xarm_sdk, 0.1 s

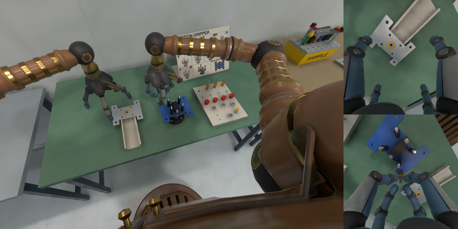R 619 -155 176, 1 0 -100, 3 100 0, 25, tips 0 -22 177, 22 1 177, 0 22 177, -22 -1 177. L 679 113 163, 0 0 -100, -100 6 0, 195, tips 0 110 179, 110 0 179, 0 -110 179, -110 0 179. Camera 105 -26 769, 52 -20 -83, -35 -94 0
right.set_servo_cartesian([619.3, -155.0, 175.8, 180.0, 0.4, 178.3])
right.set_gripper_position(107)
right.move_thumb(0.0, -22.3, 177.1)
right.move_index(21.6, 0.5, 177.4)
right.move_middle(0.0, 21.9, 177.0)
right.move_ring(-22.1, -0.6, 176.5)
left.set_servo_cartesian([678.6, 113.5, 162.6, -180.0, 0.0, -93.2])
left.set_gripper_position(850)
left.move_thumb(0.0, 110.3, 179.2)
left.move_index(109.5, 0.1, 179.1)
left.move_middle(0.1, -109.9, 179.0)
left.move_ring(-109.6, 0.5, 178.9)

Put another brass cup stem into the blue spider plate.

right.set_servo_cartesian([620.5, -160.4, 224.0, 180.0, 0.3, 178.8])
right.set_gripper_position(126)
right.move_thumb(0.0, -23.9, 178.1)
right.move_index(24.2, 0.5, 178.3)
right.move_middle(0.0, 24.4, 178.1)
right.move_ring(-23.7, -0.6, 177.5)
left.set_servo_cartesian([678.6, 113.5, 162.6, -180.0, -0.1, -93.2])
left.move_thumb(0.0, 110.1, 179.2)
left.move_index(109.3, 0.7, 179.3)
left.move_middle(0.0, -109.8, 179.3)
left.move_ring(-109.4, 0.5, 179.0)
